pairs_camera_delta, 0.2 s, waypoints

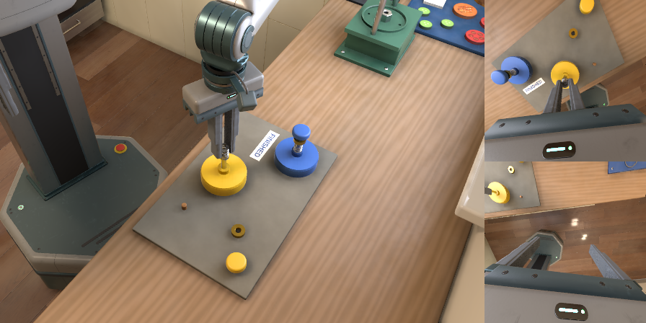R -368 -41 592, -4 62 78, -73 51 -44, 128. L -36 -27 862, -4 62 78, -84 41 -37, 17. Camera 1624, 4 -62 -78

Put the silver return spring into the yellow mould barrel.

R: position x=+0 y=+0 z=+0 rotation rx=-0.1 ry=+0.0 rz=+0.0 | L: position x=+0 y=+4 z=+5 rotation rx=+0.1 ry=+0.1 rz=+0.0 grip=-6
